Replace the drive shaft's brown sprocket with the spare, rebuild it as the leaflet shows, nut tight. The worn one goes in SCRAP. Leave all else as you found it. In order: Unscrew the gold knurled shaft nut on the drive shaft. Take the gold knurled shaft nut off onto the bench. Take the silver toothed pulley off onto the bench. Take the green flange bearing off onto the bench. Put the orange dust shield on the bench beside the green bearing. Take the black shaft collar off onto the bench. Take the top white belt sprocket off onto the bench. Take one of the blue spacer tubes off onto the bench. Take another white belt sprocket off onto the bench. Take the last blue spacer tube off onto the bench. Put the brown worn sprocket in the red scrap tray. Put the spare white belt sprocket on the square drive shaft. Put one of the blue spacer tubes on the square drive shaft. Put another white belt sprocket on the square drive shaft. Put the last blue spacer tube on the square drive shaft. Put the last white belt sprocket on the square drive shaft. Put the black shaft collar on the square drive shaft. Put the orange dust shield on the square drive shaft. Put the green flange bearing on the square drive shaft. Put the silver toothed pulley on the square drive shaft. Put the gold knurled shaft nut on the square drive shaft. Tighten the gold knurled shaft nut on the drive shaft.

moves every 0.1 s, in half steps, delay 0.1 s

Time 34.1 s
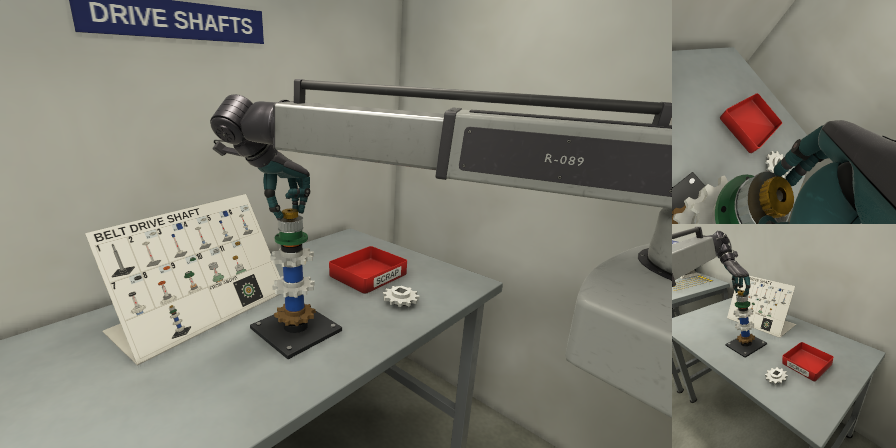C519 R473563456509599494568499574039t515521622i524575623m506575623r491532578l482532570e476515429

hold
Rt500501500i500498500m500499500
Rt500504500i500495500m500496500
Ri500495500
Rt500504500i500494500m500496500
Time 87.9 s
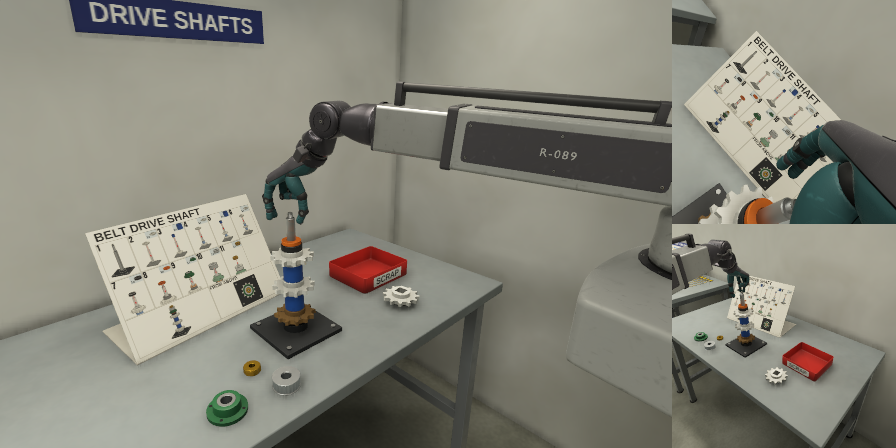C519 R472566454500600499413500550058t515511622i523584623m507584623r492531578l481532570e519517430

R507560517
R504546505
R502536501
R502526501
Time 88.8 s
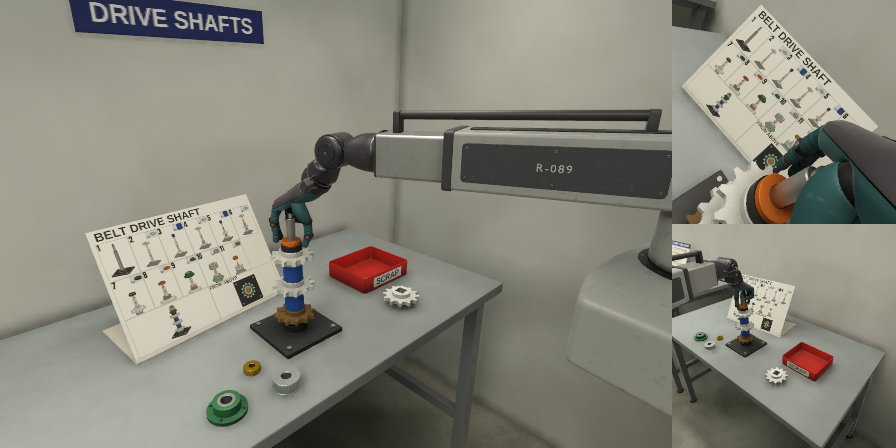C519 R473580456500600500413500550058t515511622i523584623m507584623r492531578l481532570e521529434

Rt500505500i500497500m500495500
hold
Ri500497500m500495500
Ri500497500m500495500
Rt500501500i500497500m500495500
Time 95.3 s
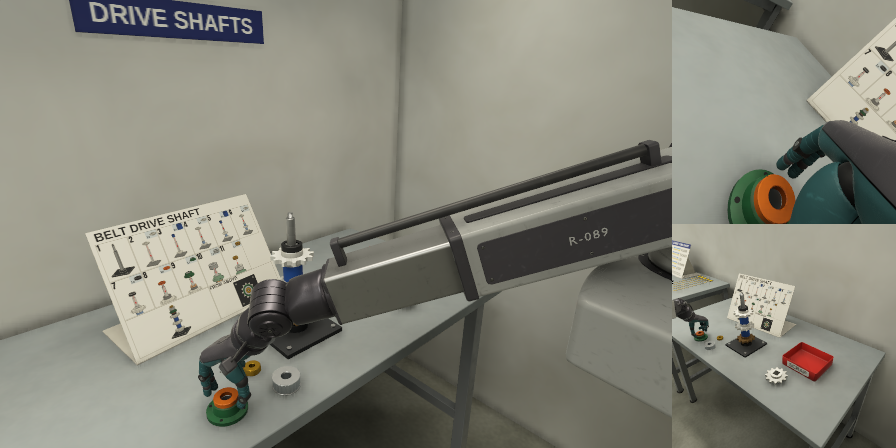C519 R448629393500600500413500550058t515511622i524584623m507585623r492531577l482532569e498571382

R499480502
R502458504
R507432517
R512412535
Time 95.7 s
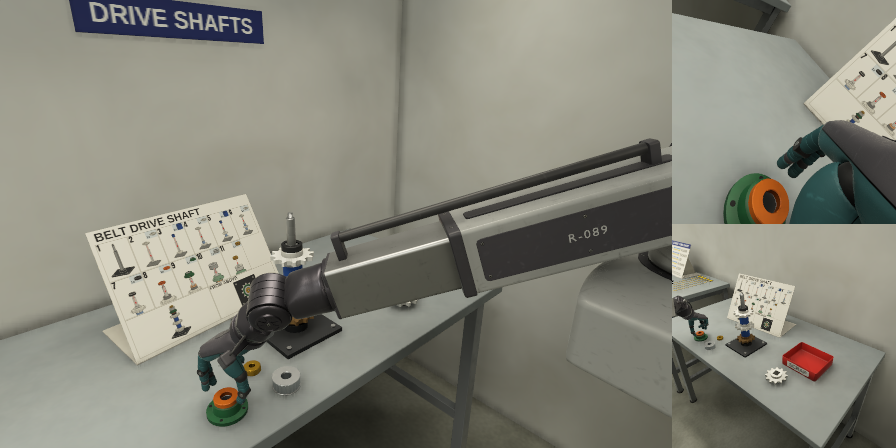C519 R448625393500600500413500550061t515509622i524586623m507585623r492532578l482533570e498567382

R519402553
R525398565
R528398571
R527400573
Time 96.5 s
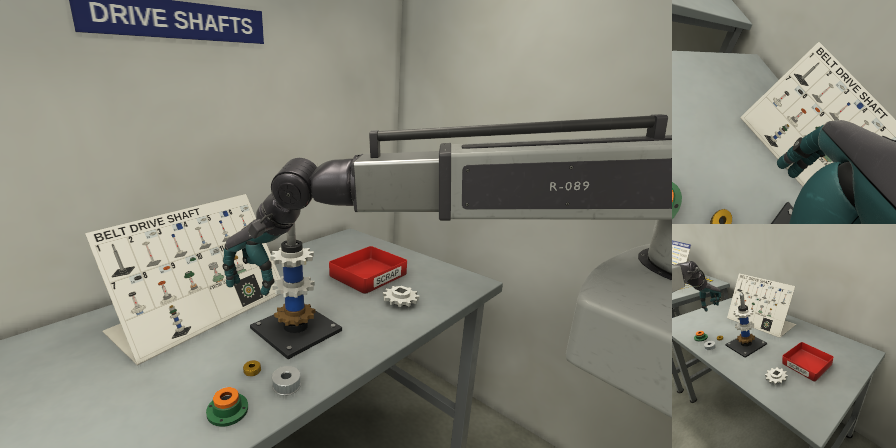C519 R458584418500600499413500550062t515509622i524586623m507586623r492532578l482533570e509533403

R534414588
R536420591
R536436594
R537458593
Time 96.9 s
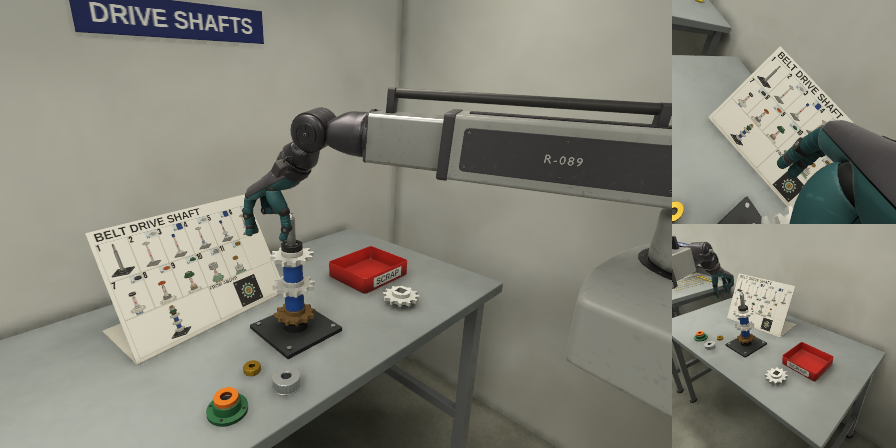C519 R465565436500600499413500550062t515509622i524586623m507586623r492532578l482533570e515517418

R531496581
R525534565
R516566543
R510584524
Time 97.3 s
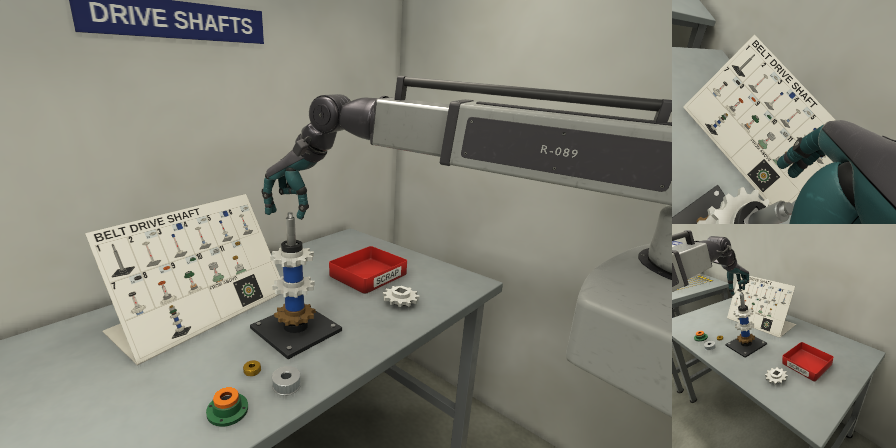C519 R472563453500600499413500550062t515509622i524586623m507586623r492532578l482533570e520515432

R506574512
R504554505
R502538501
R500528500
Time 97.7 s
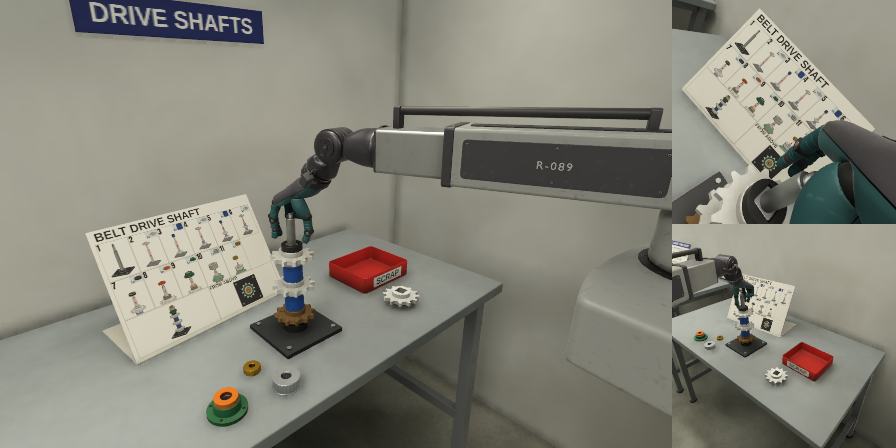C519 R473578456500600500413500550062t515509622i524586623m507586623r492532578l482533570e521528434

R502516501
R502506501
hold
hold
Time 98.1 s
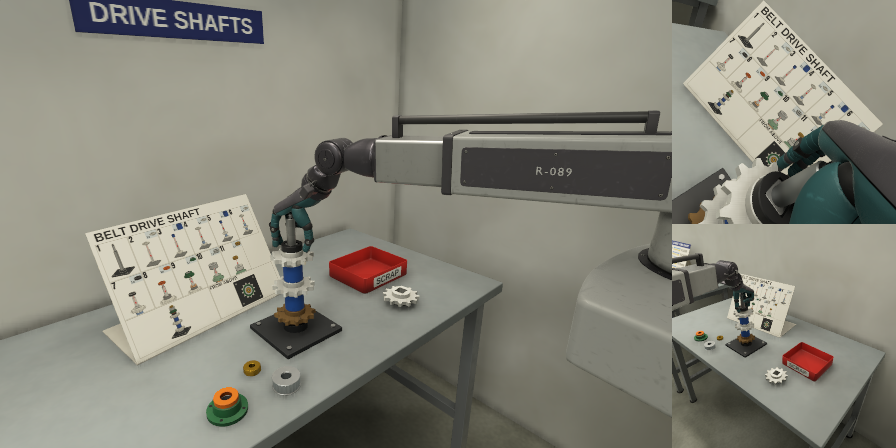C519 R473582456500600500413500550062t515509622i524586623m507586623r492532578l482533570e521531434

Rt500502500i500499500m500499500
Rt500505500i500496500m500495500
Ri500495500
Rt500504500m500495500
Ri500496500m500495500
Ri500496500m500495500
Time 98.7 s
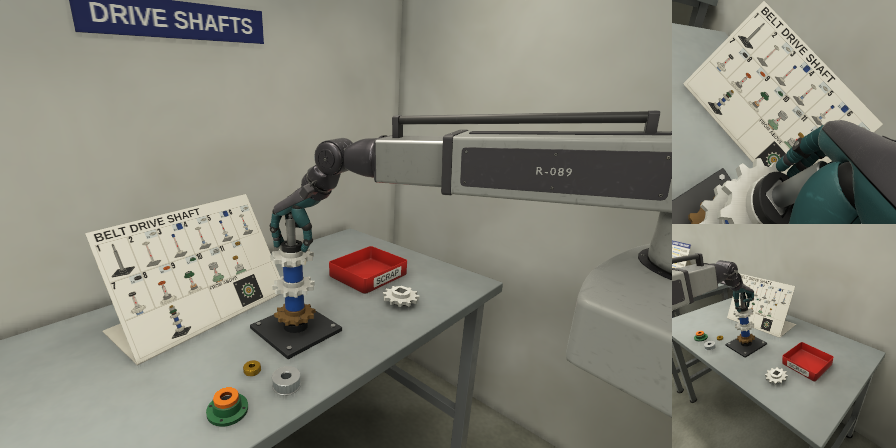C519 R473582456500600500413500550052t515514622i524581623m507581623r492532578l482533570e521531434

Rt500502500i500496500m500495500
Rt500503500i500495500m500495500
Rt500503500i500495500m500499500
Rt500503500i500495500
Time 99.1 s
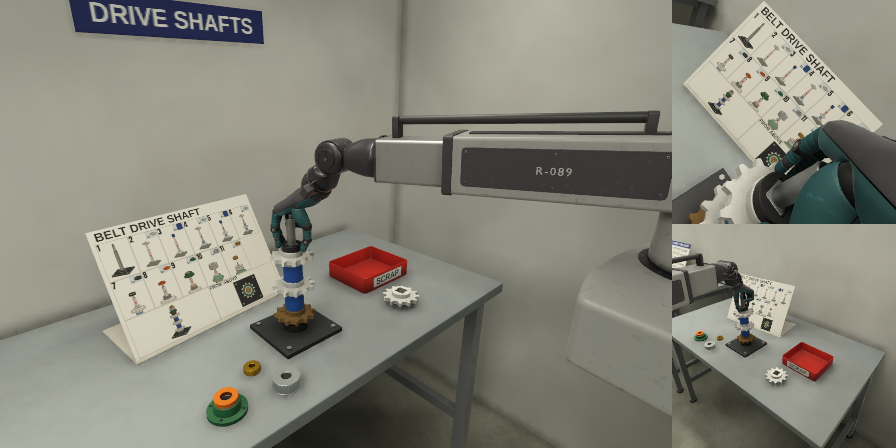C519 R473582456500600500413500550045t515516622i524577623m507576623r492532578l482533570e521531434

Rt500500499i500499500m500498500
Rt500508498i500496499m499494498r500499499l501500499
Rt501517496i499491498m499489497r500499496l501499496
Rt502523495i499487498m499487496l502499496
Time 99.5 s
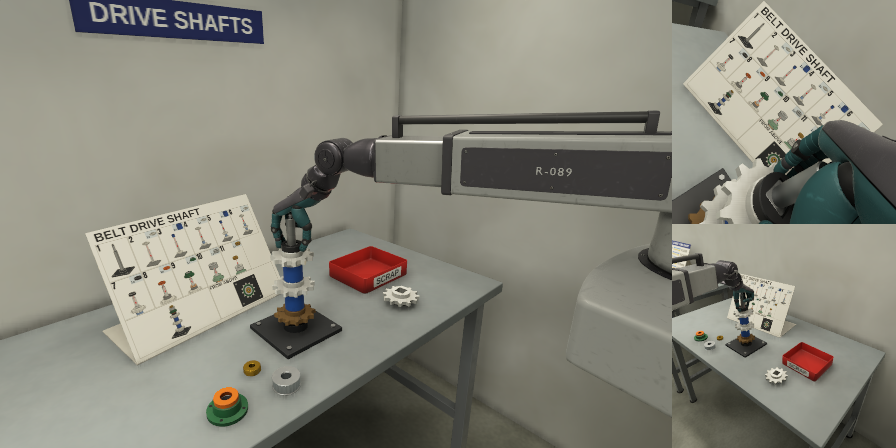C519 R473582456500600500413500550042t515517622i524574623m506575623r492531577l482532570e521531434

R500498503r500499496l502499496
R500480503m500487497r500499496l502500496
R500460503t502522494r500499496l501499496
R502434501r500499496l501499496
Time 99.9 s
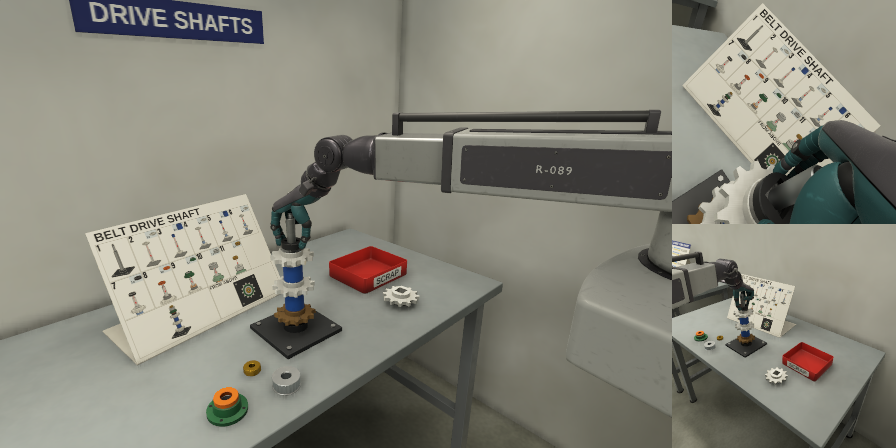C519 R473578456500600500413500550041t515518622i524573623m506574623r492530572l484531563e521528434

R502414501r500499496l500499496
R502406504r500499496
R504410505r500499496l500500497
R518438516r500499496
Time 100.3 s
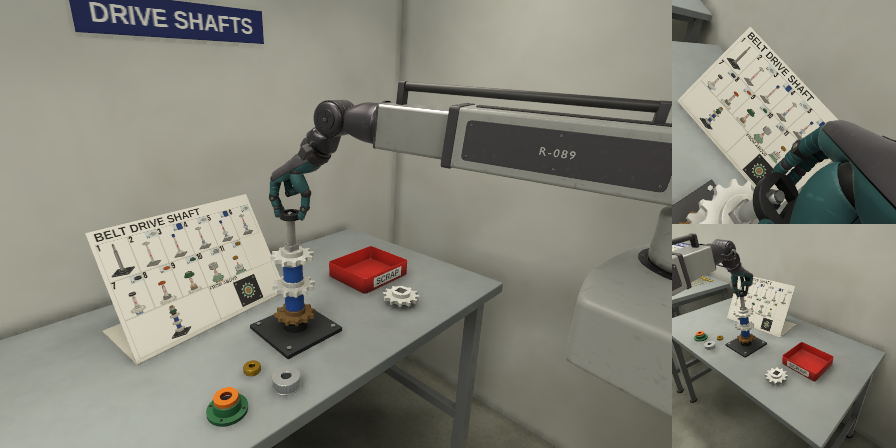C519 R473562456500600500413500550040t515518622i524573623m506574623r492529568l483530559e521516434

R536476525
R554526538r500500497l500501499
R564566545
R565592546
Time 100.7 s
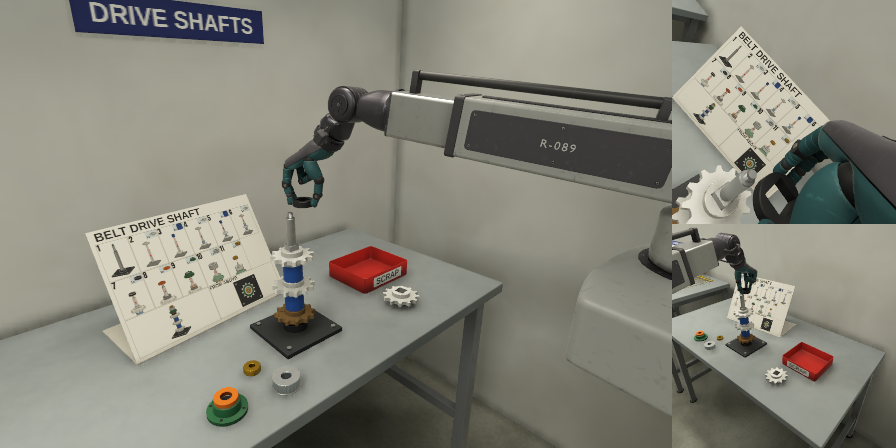C519 R482560462500600500413500550040t515518622i524573623m506574623r492528565l483531557e527512437

R563604542r500501498
R558610539
R555614537501500498500
R550616533
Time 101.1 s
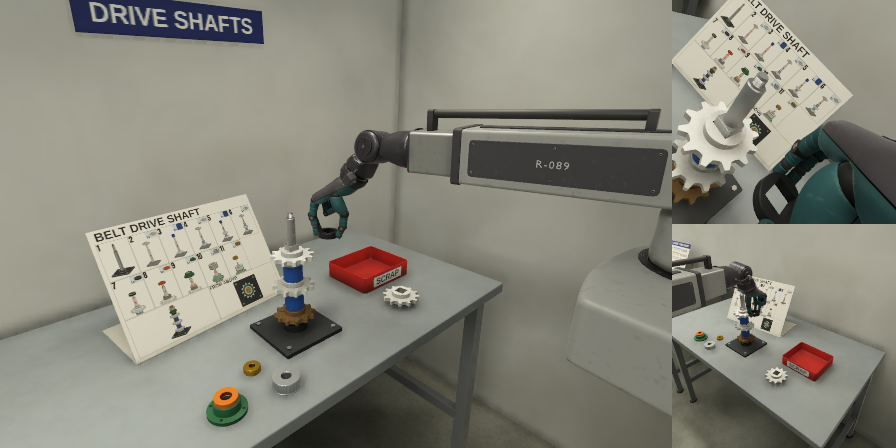C519 R494583471500600500413500550040t515518622i524573623m506574623r492529564l483531556e539529444

R544620528
R536622525
R531624522
R523618516
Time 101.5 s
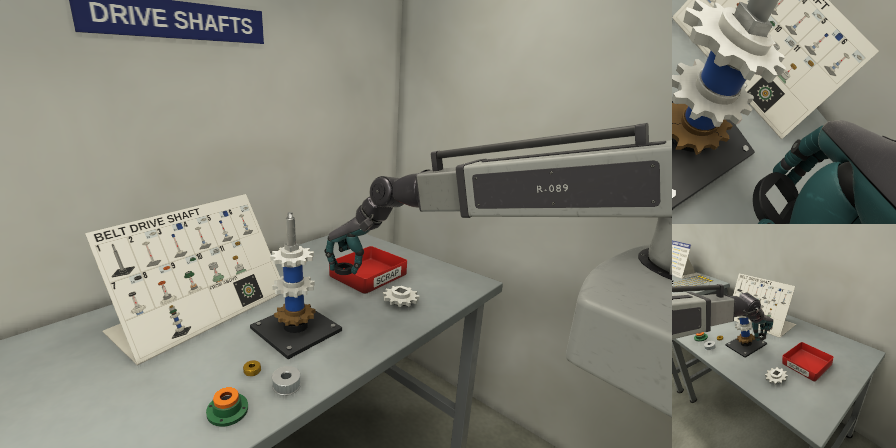C519 R503609476500600500413500550040t515518622i524573623m506574623r492529564l483531556e546551449

R517608510
R510584507
R505558503
R502540501
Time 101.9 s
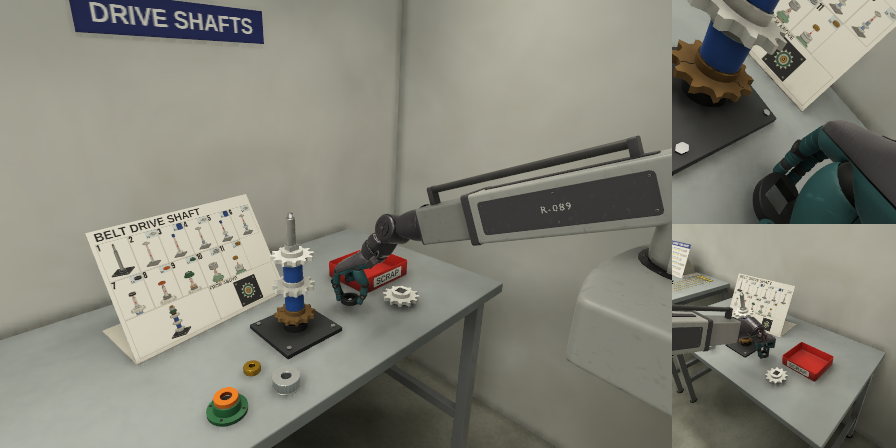C519 R506630478500600500413500550040t515518622i524573623m506574623r492529564l483531556e548570451

R500530500
R499518502
hold
R502502501
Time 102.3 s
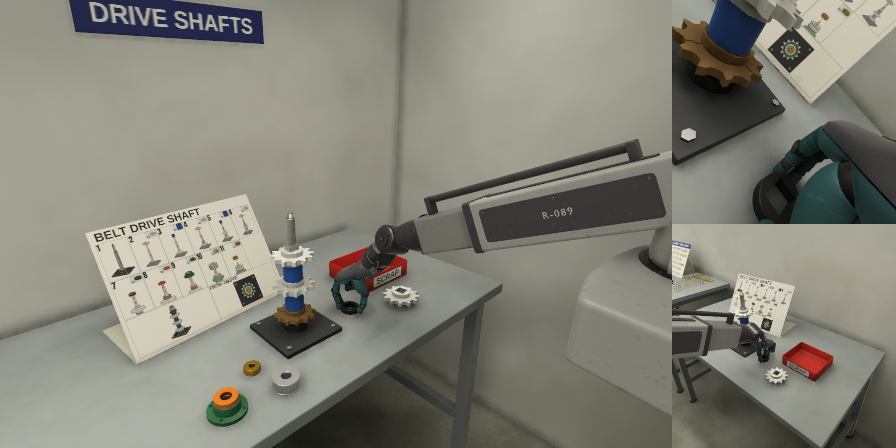C519 R506635478500600501413500550040t515518622i524573623m506574623r492529564l483531556e548575452

hold
Rt501518496i498491499m500490497
Rt500507499i499497500m500496499
Rt500499500i501500500m500501500r500500499
Ri501500500r500500499
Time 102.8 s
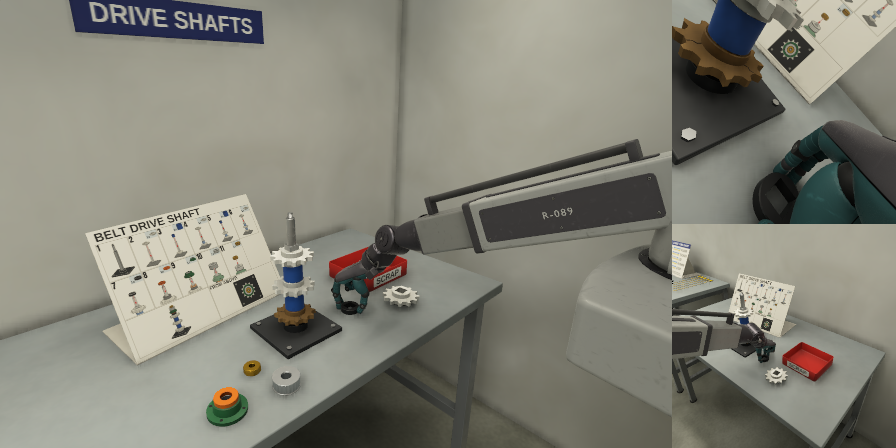C519 R506635478500600501413500550042t515517622i524574623m506574623r492529564l483531556e548575451

Rt500499500i500501500m500501500r499500500
Rm500501500r499500500
Rt500497500i500503500m500503500r500501500
Rt500494500i500508500m500509500r500500503l500500502
Rt500489500i500510500m500513500r500499506l500500508
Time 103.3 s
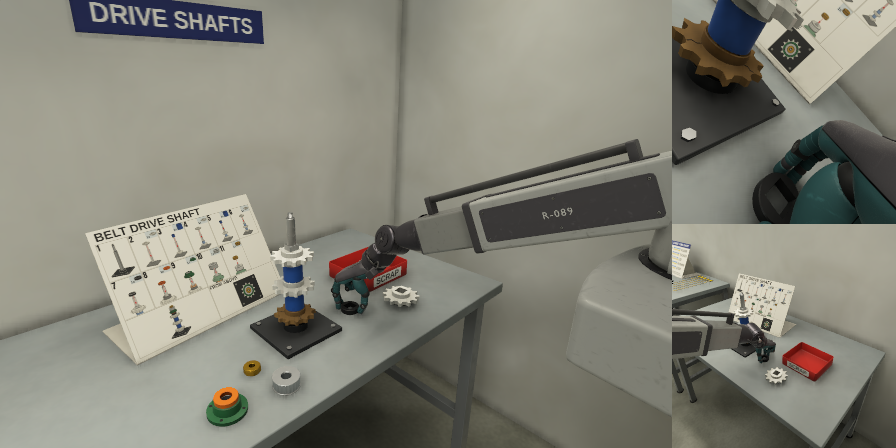C519 R506635478500600501413500550045t515516622i524575623m506576623r492529564l483531557e548575451

Rt500489500m500514500r500499507l500500506
Rt500491500i500504500m500510500r499502508l500501506
Rt500496500m500504500r499503508l500501509
Rt500502500m500497500
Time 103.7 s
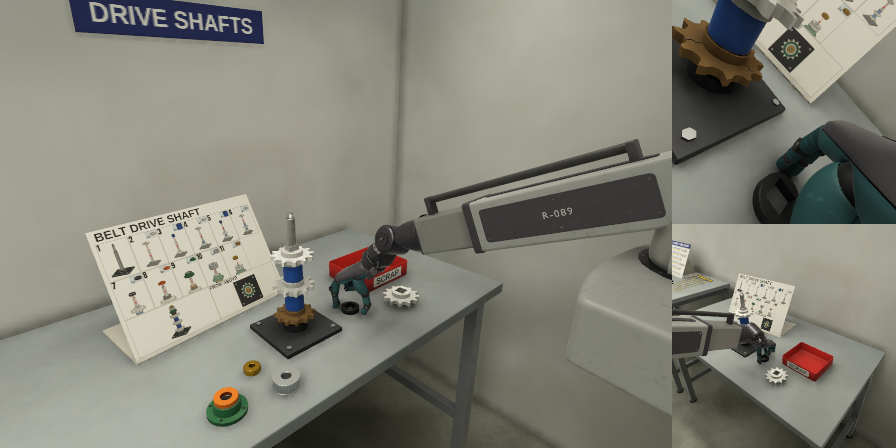C519 R506635478500600500413500550067t515505622i524585623m506590623r492529572l482531563e548575452

hold
Rm500496500l500501502
Rm500499500
Rt500510500i499495500m500494500r500499497l500500498
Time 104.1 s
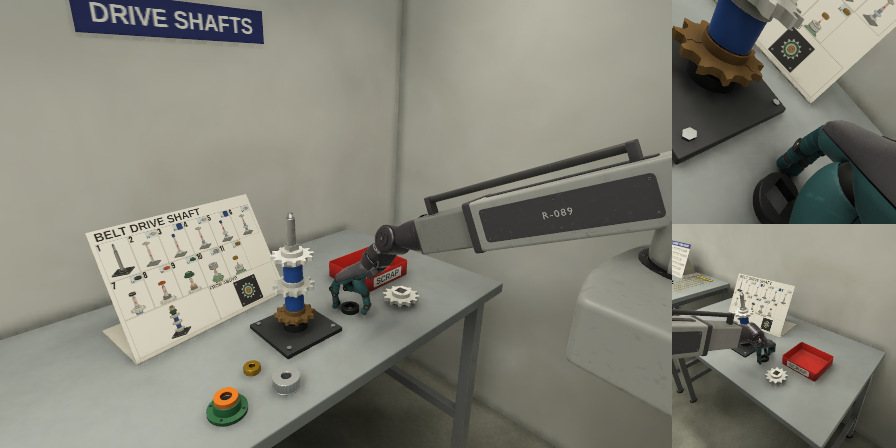C519 R506635478500600500413500550065t515507622i524586623m506588623r491531579l482532570e548575452

Rt501519499i499491500m500490499r500499496l501499496
Rt501523498i499489500m500488499r500499496
Rt501517498i499494500r500499496l502499496
Rt499487501i500508500m500507501r500501502l500501502
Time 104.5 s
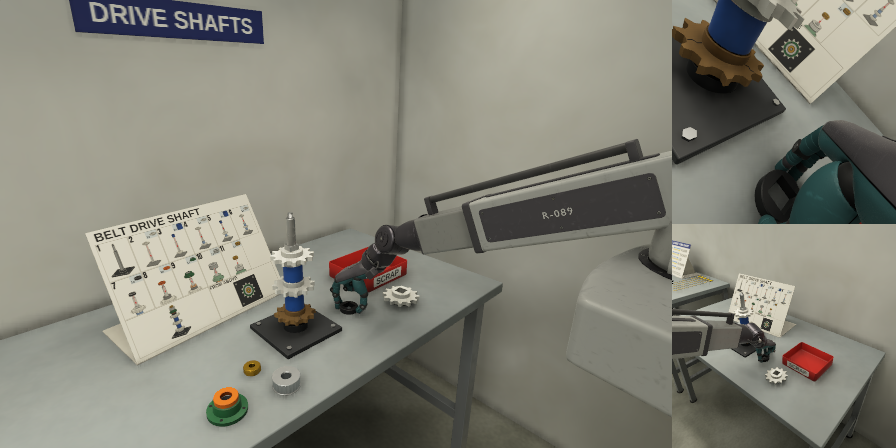C519 R506635478500600500413500550042t516521621i523578623m506579622r491531575l483531566e548575452

Rt499484501i501510500m500509501r500501503l499501504
Rt499481500i501509499m500509500
R500500503t499485500i500503500m500504500
R502482501t500487499i500503500m500503500l500501502
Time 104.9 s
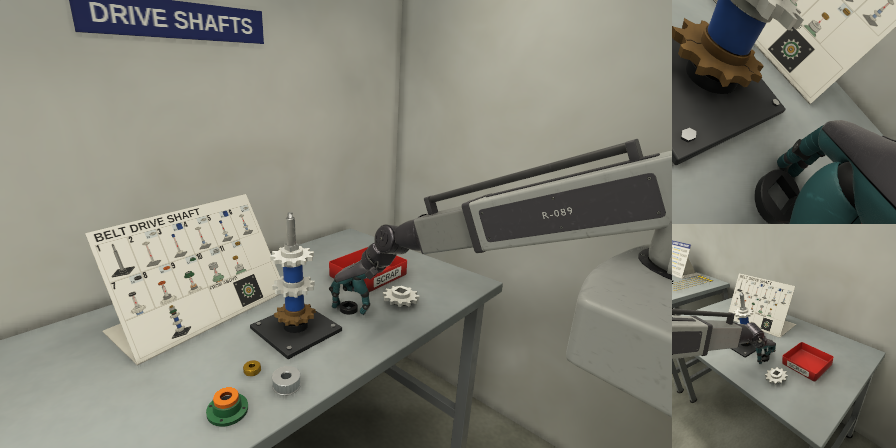C519 R506635478500600500413500550066t515506622i524588623m507588623r491531578l482532569e548575452

R499456502i500506499m500505500
R484428506496500502500t500496500i500509498m500509500
R466406513492498504500t500496501i500510498m500511500
R446396513488496506500t500494501i500510497m500511500
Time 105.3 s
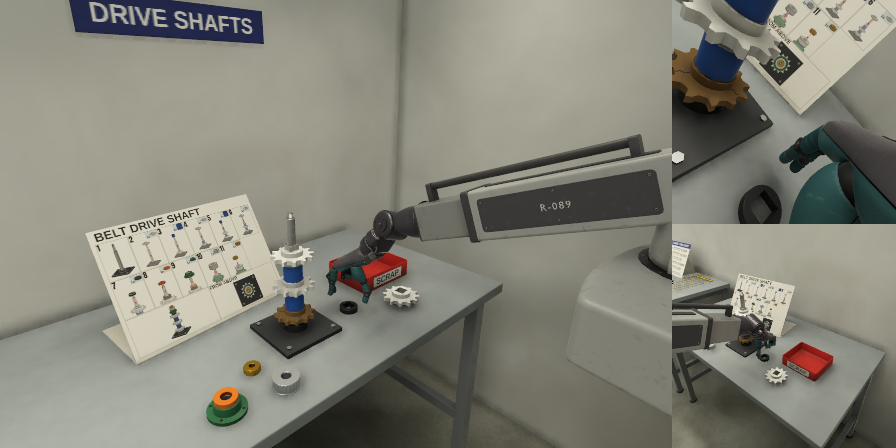C519 R504624479499600499413500550083t515497622i524595622m507595623r491532578l482533570e547568452

R430394512484494508500t500494500m500508500
R426396501480494511500
R428396488479494512500
R433396470479492512500
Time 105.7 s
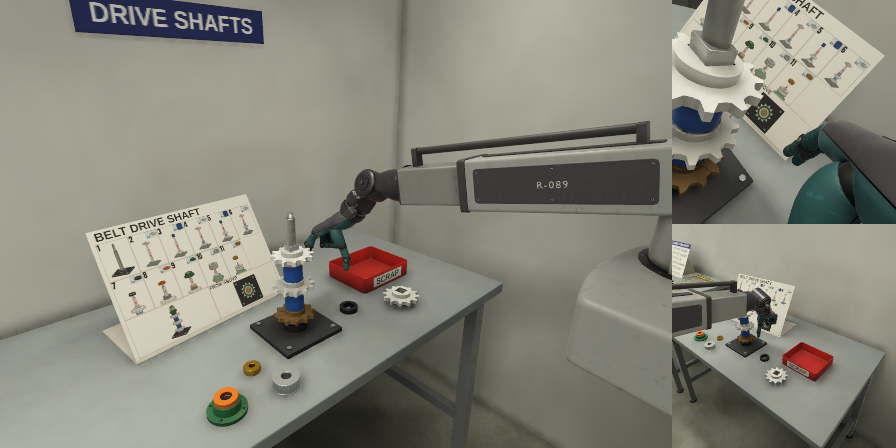C519 R487598478493599485411500545093t515490622i524603619m507604623r491532578l482533570e535546460

R440400453477492511500i500501500
R452412439477494511500
R464430433479494509500
R478470445484496508500
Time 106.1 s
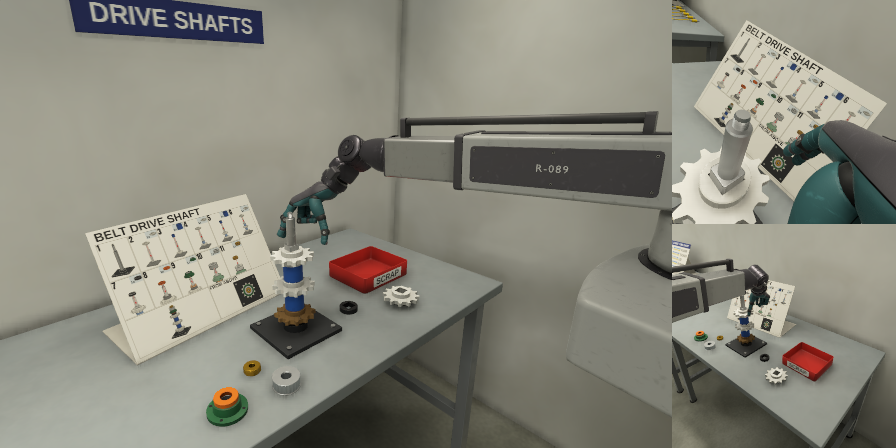C519 R477581468488595472409501541093t515490622i524604619m507605623r491532578l482533570e530534458

R488508465491498506500
R496534485493498503500
R501544496
R502542501
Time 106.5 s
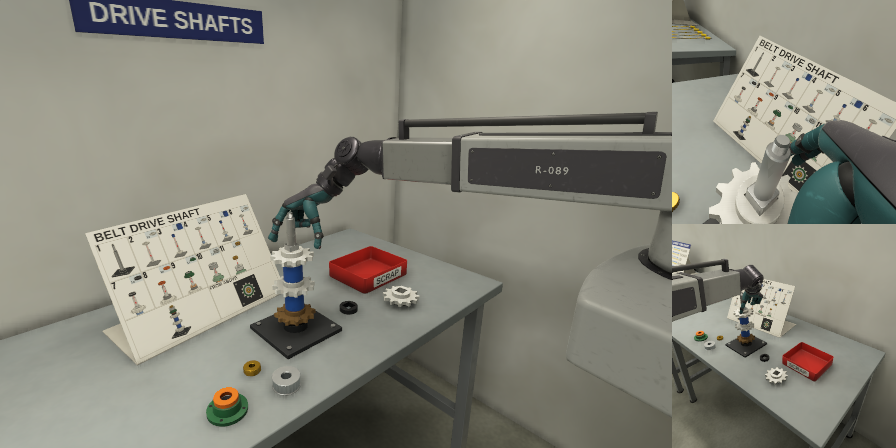C519 R474583460486593465408501539093t515490622i524604619m507605623r491532578l482533570e528535454

R502532504
R502520501
R502506501
hold
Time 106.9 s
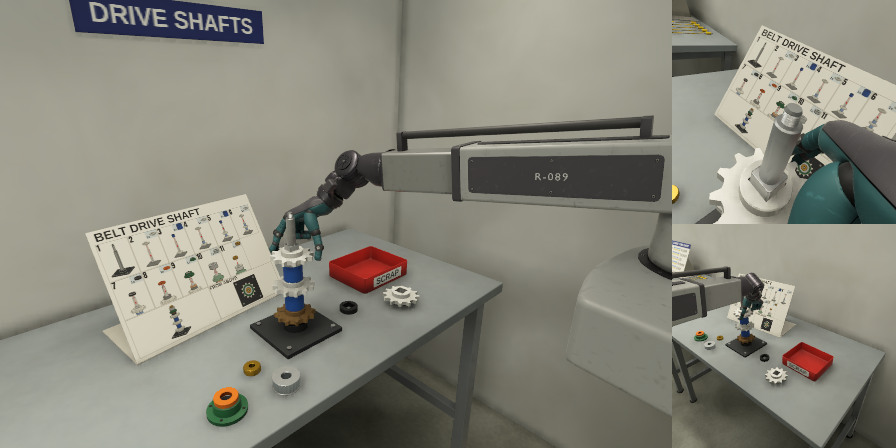C519 R475589460486593465408501539093t515490622i524604619m507605623r491532578l482533570e528541455

hold
Rt500502500i500499500m500499500
Rt500505500i500496501m500496500
Rt500505500
Rt500505500i500497501m500496500
Rt500505500m500496500
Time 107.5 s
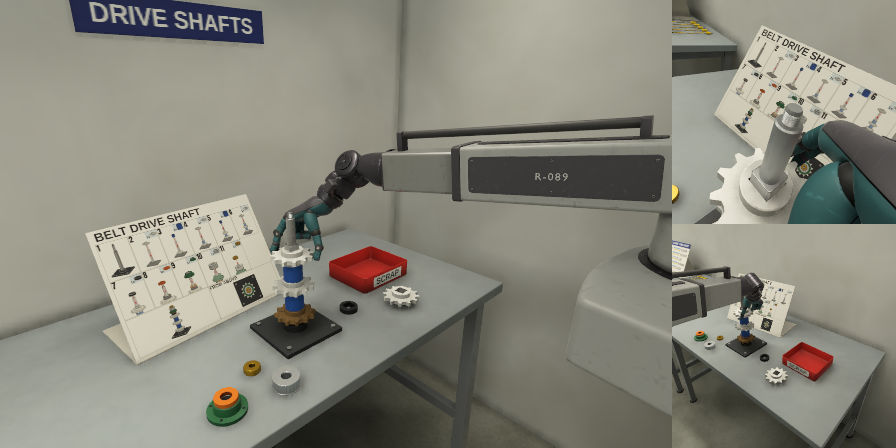C519 R475589460486593465408501539091t515495622i524600620m507601623r491532578l482533570e528541455

Rt500505500m500496500
Rt500505500m500496500
Rt500505500m500496500
Rt500505500m500501500
Rm500501500
Rt500503500
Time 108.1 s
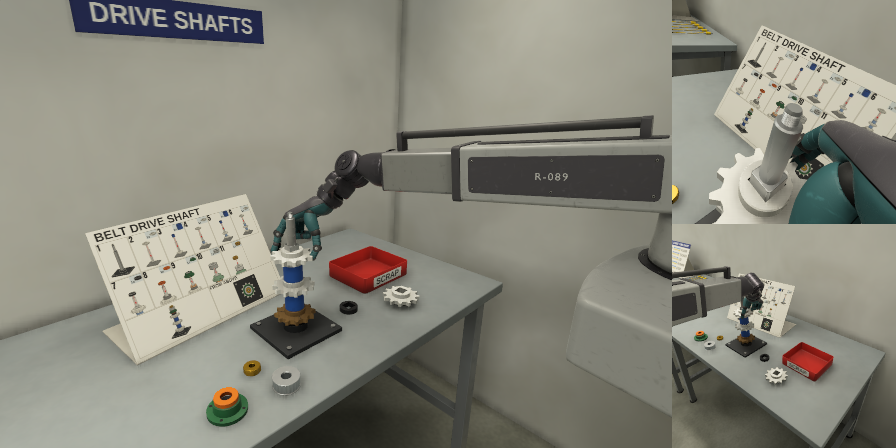C519 R475589460486593465408501539080t515503622i524599620m506598623r491532578l482533570e528541455

Rt500503500i500504499
Rt500503500
Rt500501500i500502499m500498500
Rt501510500i500496501m500494500r500499497l501499498
Rt501519499i499491502m500489500r500499496l501499496
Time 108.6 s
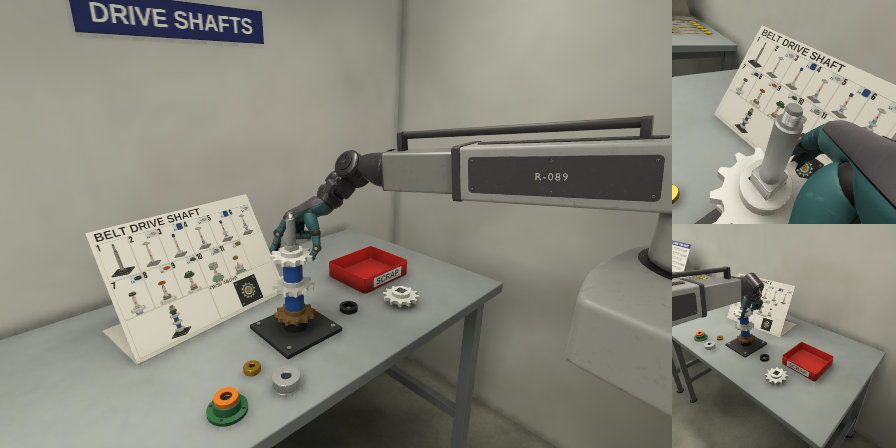C519 R475589460486593465408501539080t515505622i524601620m506598623r491531578l482532570e528541455

R500498503t501523498i499490502m500487500r500499496l502499496
R500482503t502522498i499490503m500482500r500499496l502500496
R500462503t502525496i500491502m500482499r500499496l502500496
R499434502m500481499r500499496l501499496
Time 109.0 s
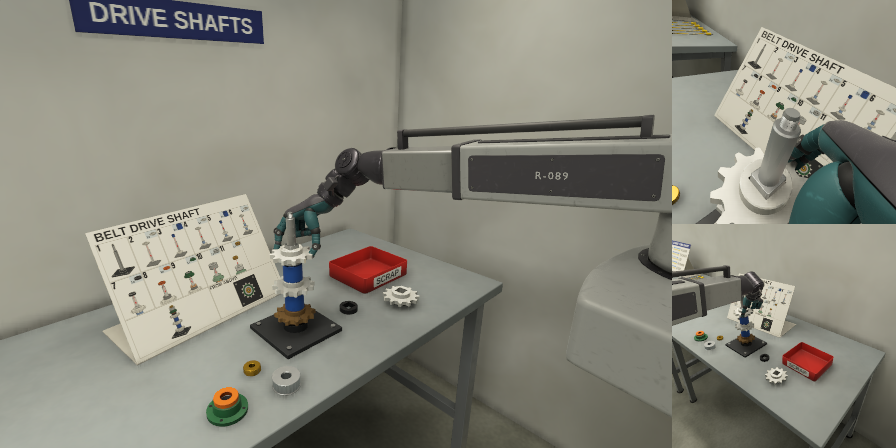C519 R475587460486593465408501539072t514507622i523593622m506597623r492530574l483531565e528540455

R499414502i500494501m500482499r500499496l501499496
R500400503r500499496l500499496
R500398503r500499496
R499400502r500499496l500500497
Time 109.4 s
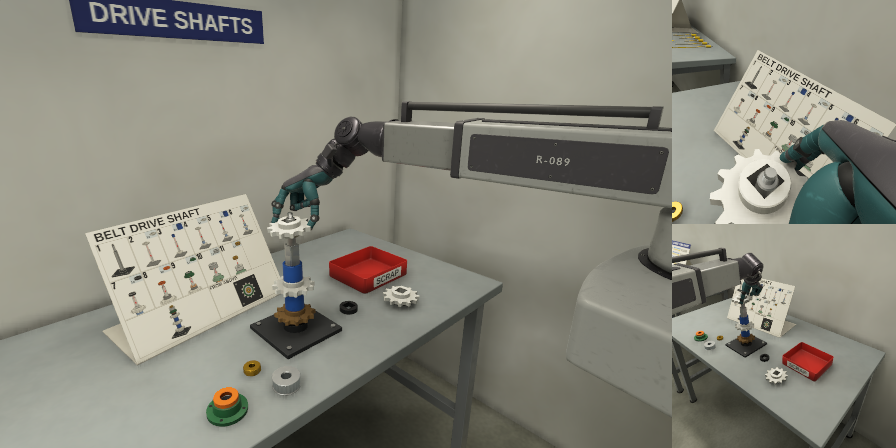C519 R475568460486593465408500539072t515508622i524593622m506597623r492529570l484530560e528526454

R494404498r500499496
R479426485
R460460469500500500500r500500497
R438504453
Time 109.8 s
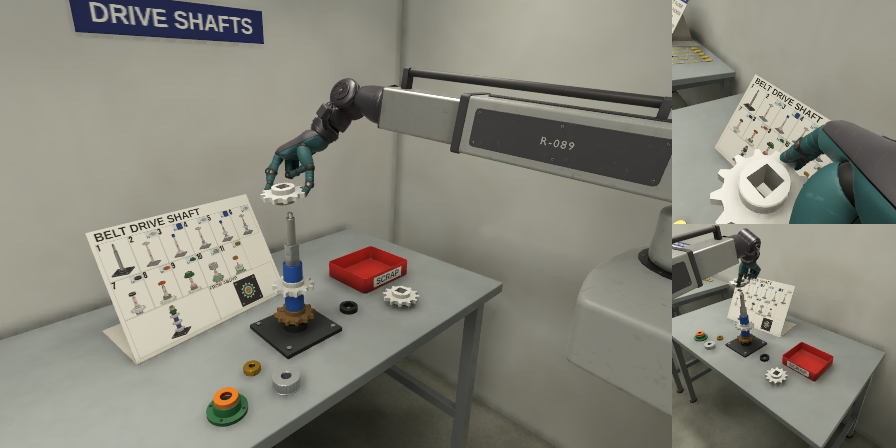C519 R471551458486593466408501539072t515508622i524593622m506597623r492528566l483530557e526510453

R423542443
R421570442
R425584444
R429592445
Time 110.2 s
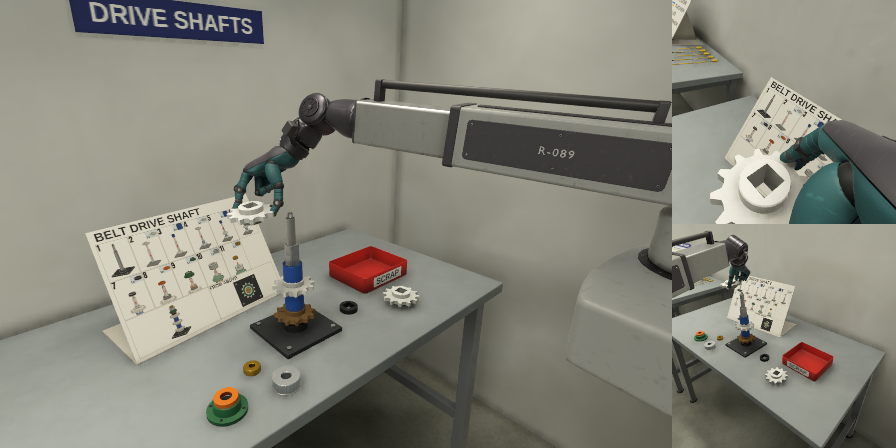C519 R455561446486593466408501539072t515508622i524593622m506597623r492528565l483530557e513515444

R434598448
R438604453
R442608457
R448612459
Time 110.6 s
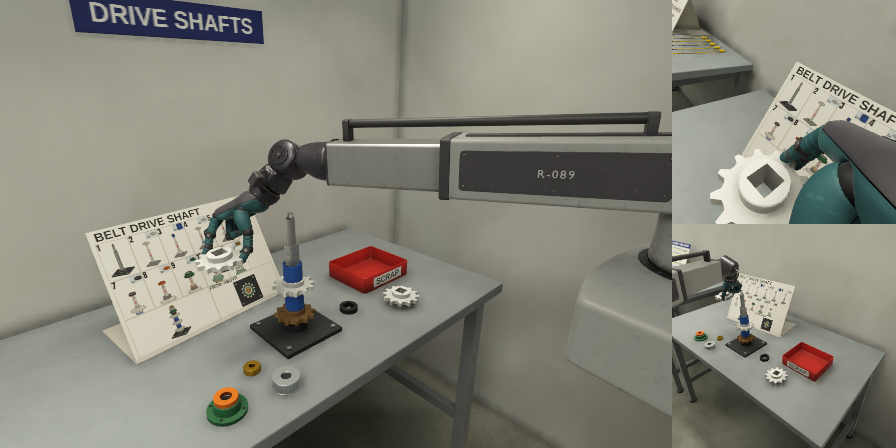C519 R441582434486593465408501539072t515508622i524593622m506597623r492528565l483530557e499533435

R452616461t500524497i499494501m501481499r500501498
R457620467
R464622472
R474618481
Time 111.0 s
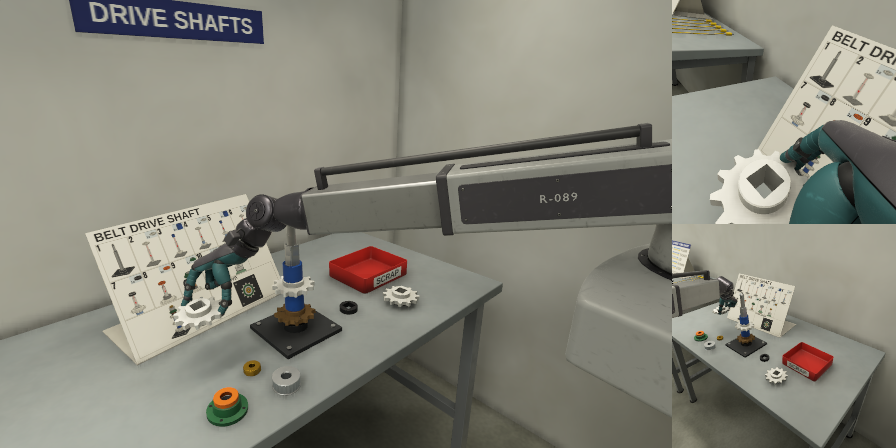C519 R431607426486593465408501539072t515508622i524593622m506597623r492529565l483530557e489554428

R484610488
R493586495
R498560499
R502540501
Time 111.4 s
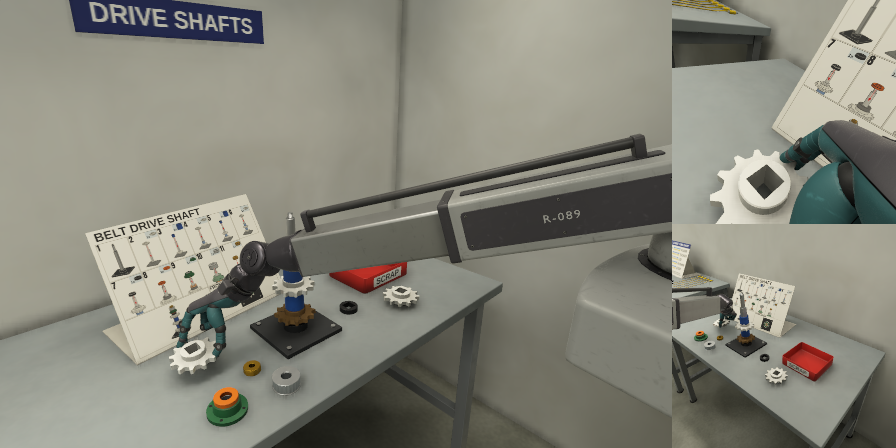C519 R427628424486593465408501539072t514508622i524592622m506597623r492529565l483530557e484574426

R502530501
R500516503
hold
hold
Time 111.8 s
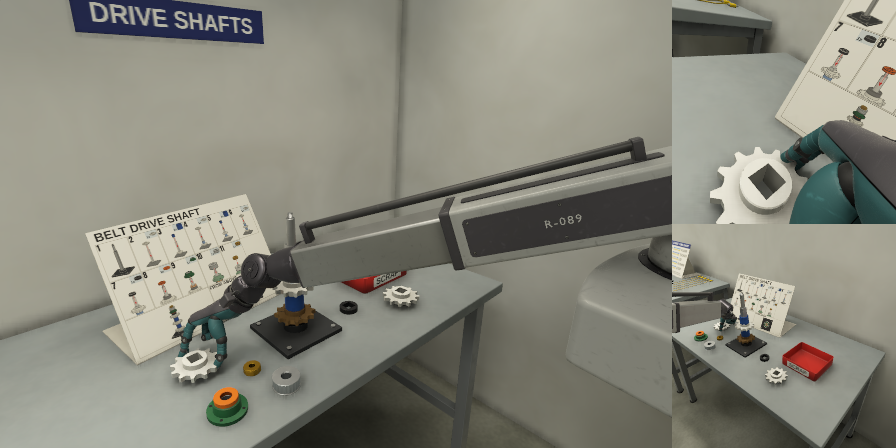C519 R427633424486593466408500540072t514508622i524592622m507597623r492529565l483530557e484580426

R502504501t501520498i499496501m500485500
R502504501500500500500t500508499i500498500m500494500r500500499
Rt500499500i500501500m500501500r500499500
Rr499500500
R500502503t500499500r500500499
Ri500501500m500501500r500501500
Rt500498500i500503499m500502500
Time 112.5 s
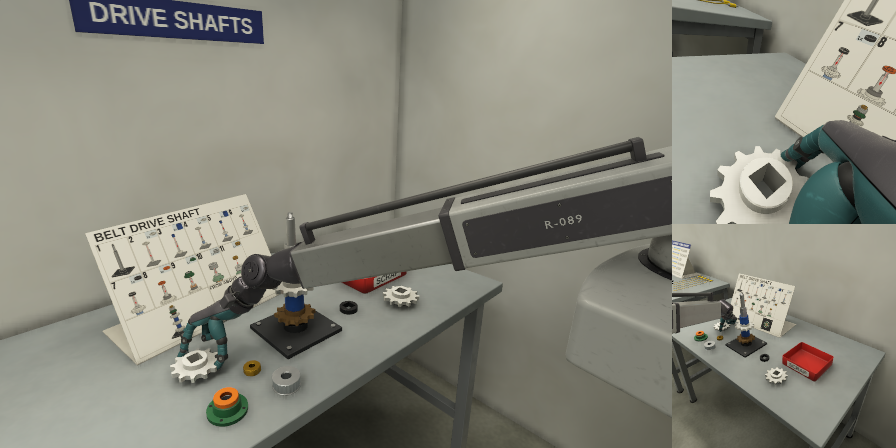C519 R427634424486593466408500540076t515505622i524594622m507599623r492529565l483530557e484580426

Rt500492500i500506498m500506500r500500503l500500502
Rt500485500i500509497r499501507l500501508
Rt500486500l500500507
Rt500492500
